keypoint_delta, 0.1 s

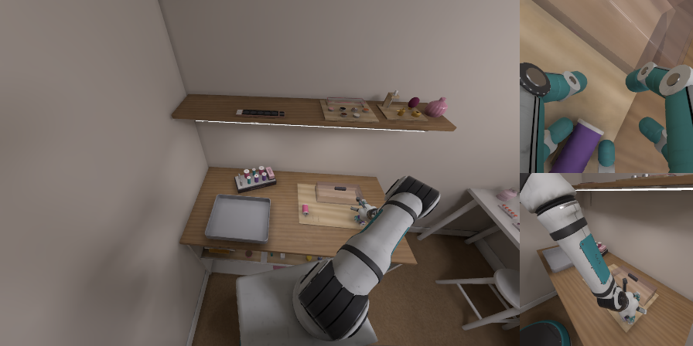R 619 971 581, 14 78 60, 93 9 -34, 69, tips 0 -42 147, 40 -13 147, 25 34 147, -25 35 147, -41 -13 146. Base. Camera 1823, 0 73 68, 100 0 0

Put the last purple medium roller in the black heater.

R500503498507502498491500504t500505500i495502500m497496500r502497500l507502500
